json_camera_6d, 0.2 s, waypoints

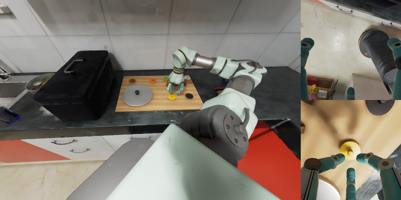R 158 -62 682, 0 67 74, 4 74 -67, 26, tips 0 -21 147, 18 11 147, -18 11 147. L -499 -10 155, 0 67 74, 67 -55 50, 142, tips 0 82 147, 71 -41 147, -71 -41 147. Base. Head -48 48. Camera 544, 0 -67 -75
{"right": {"position": [0.158, -0.062, 0.682], "rotation": [0.999, -0.027, 0.030, 0.040, 0.742, -0.669], "gripper": 0.026, "thumb": [0.000, -0.021, 0.147], "index": [0.018, 0.011, 0.147], "middle": [-0.018, 0.011, 0.147]}, "left": {"position": [-0.499, -0.010, 0.155], "rotation": [-0.743, -0.498, 0.447, 0.670, -0.552, 0.497], "gripper": 0.142, "thumb": [0.000, 0.082, 0.147], "index": [0.071, -0.041, 0.147], "middle": [-0.071, -0.041, 0.147]}, "base": [0.000, 0.000, 0.000], "head": [-0.836, 0.837]}

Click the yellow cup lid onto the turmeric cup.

{"right": {"position": [0.156, -0.055, 0.692], "rotation": [0.999, -0.027, 0.030, 0.040, 0.742, -0.669], "gripper": 0.027, "thumb": [0.000, -0.022, 0.147], "index": [0.018, 0.011, 0.147], "middle": [-0.019, 0.010, 0.147]}, "left": {"position": [-0.499, -0.010, 0.155], "rotation": [-0.742, -0.499, 0.447, 0.670, -0.552, 0.496], "gripper": 0.142, "thumb": [0.000, 0.082, 0.147], "index": [0.071, -0.041, 0.147], "middle": [-0.071, -0.041, 0.147]}, "base": [0.000, 0.000, 0.000], "head": [-0.836, 0.837]}
